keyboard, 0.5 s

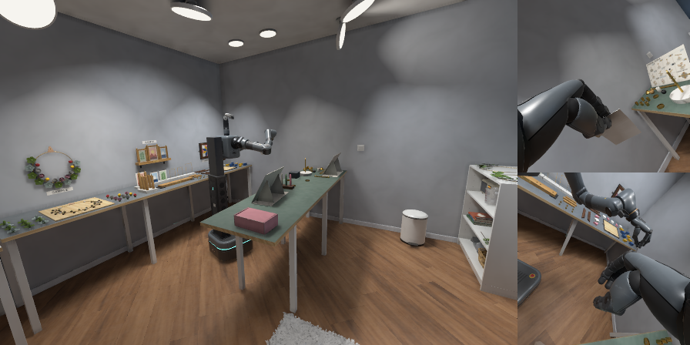R 89 261 2550, 1 100 1, -55 0 83, 25, tips 16 26 124, 25 67 124, 6 68 125, -14 68 121. L -7 265 2903, 54 79 30, -69 62 -37, 0, tips 17 -38 123, 24 -50 125, 6 -51 123, -12 -45 120. Base. Camera 649, -1 20 98, 100 4 0

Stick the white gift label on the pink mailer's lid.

B -138 -11 9.2
